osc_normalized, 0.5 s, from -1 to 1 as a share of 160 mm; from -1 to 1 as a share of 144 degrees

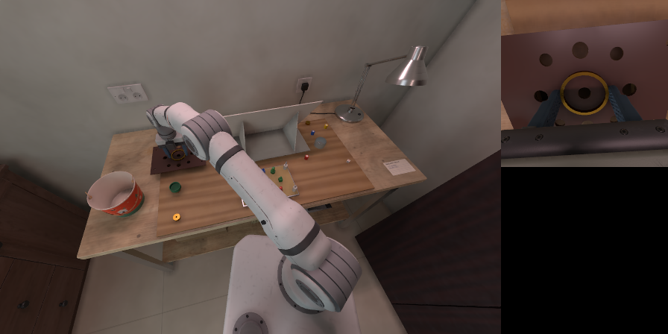R 529 550 875, 0 1 -100, 31 -95 -1, 68. Base. Head 5 54. Camera -3 157 1543, 58 5 -81, 8 -100 0

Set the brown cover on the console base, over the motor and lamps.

[-0.196, -0.250, 0.135, 0.000, 0.000, 0.000, -0.05, 0.000, 0.000, 0.000, 0.000, 0.000]
